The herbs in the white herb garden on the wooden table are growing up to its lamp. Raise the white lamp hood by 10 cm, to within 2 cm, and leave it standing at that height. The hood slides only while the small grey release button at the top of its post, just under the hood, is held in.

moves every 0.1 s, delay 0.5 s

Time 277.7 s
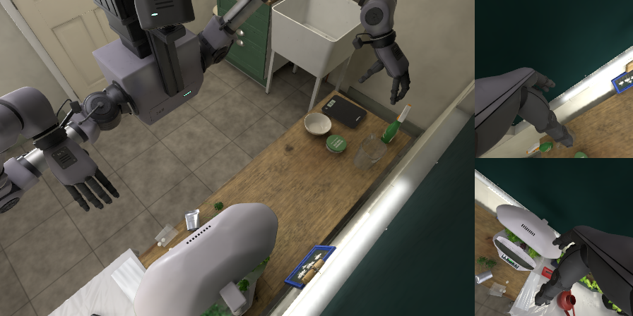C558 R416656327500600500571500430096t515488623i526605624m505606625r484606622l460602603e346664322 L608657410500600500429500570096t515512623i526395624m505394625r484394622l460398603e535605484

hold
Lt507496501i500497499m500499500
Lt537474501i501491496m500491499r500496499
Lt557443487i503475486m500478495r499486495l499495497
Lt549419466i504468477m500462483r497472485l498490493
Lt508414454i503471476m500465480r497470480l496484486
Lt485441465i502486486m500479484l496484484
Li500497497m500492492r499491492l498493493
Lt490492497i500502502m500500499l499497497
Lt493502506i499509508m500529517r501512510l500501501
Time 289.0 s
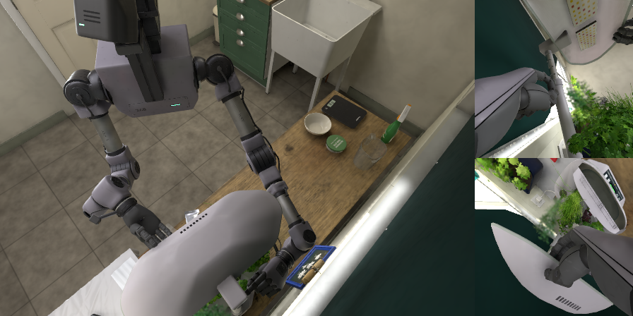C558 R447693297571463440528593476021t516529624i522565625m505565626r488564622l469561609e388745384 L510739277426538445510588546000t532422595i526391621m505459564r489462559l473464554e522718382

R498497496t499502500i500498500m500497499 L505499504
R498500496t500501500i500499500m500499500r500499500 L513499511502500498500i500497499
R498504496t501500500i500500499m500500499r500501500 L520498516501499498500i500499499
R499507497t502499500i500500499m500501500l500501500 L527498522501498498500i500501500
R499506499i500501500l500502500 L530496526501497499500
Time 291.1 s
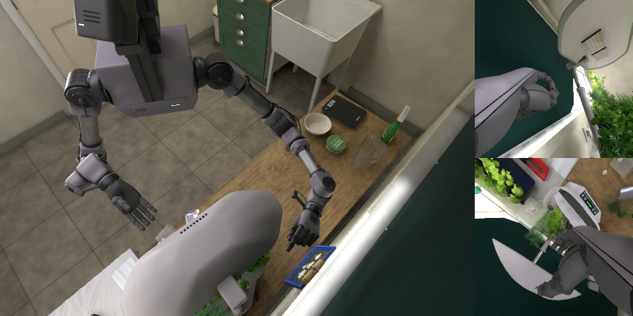C558 R427699320571463440528593476082t515498624i525596625m505595625r485595622l463590609e350747400 L543734310442542430501586550000t532422595i526390621m505459564r489462559l473464554e545724428

hold
hold
hold
hold
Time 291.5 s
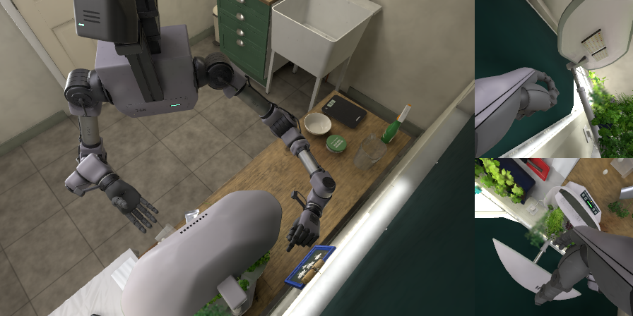C558 R427699320571463440528593476096t515488623i526606624m505606625r484606622l460601603e350747400 L543734310442541430501587550000t532422595i526390621m505459564r489462559l473464554e545724428

hold
hold
hold
hold
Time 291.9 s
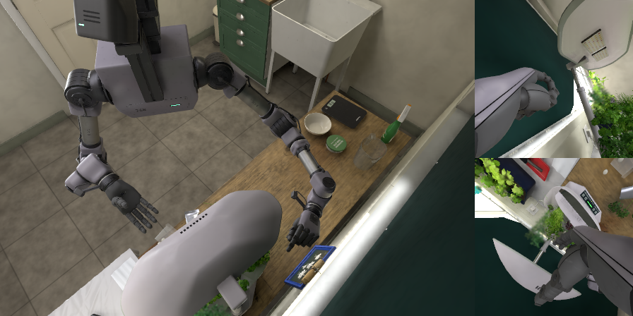C558 R427699320571463440528593476096t515488623i526606624m505606625r484607622l460602603e350747400 L543734310442541430501587550000t532422595i526390621m505459564r489462559l473464554e545724428

hold
hold
hold
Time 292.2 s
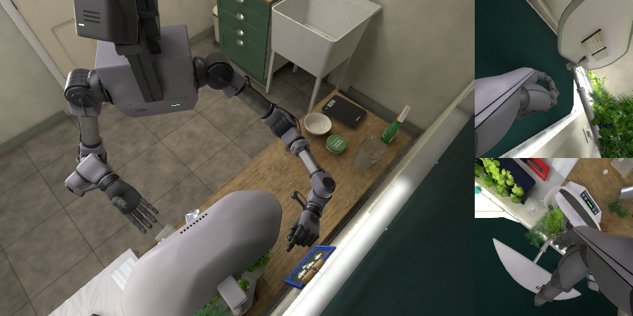C558 R427699320571463440528593476096t515488623i526606624m505606625r484607622l460602603e350747400 L543734310442541430501587550000t532422595i526390621m505459564r489462559l473464554e545724428

hold
hold
hold
hold
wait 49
done
